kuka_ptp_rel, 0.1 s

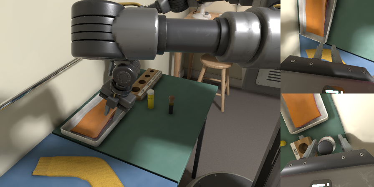R joints 81 17 -111 51 -44 22 59, 683 -155 78, 12 42 -90, 96 -28 0, 67. L joints 98 28 -123 114 -56 -25 75, 530 201 143, 35 -4 -94, -93 10 -35, 26. Torso joints 765. Base. Camera 198 786 685, 29 -77 -56, -94 -34 -1

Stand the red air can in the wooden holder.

R: PTP_REL {A1 0.03, A2 -0.01, A3 -0.01, A4 -0.03, A5 -0.04, A6 0.05, A7 -0.01}
R: GRIP(33.5)
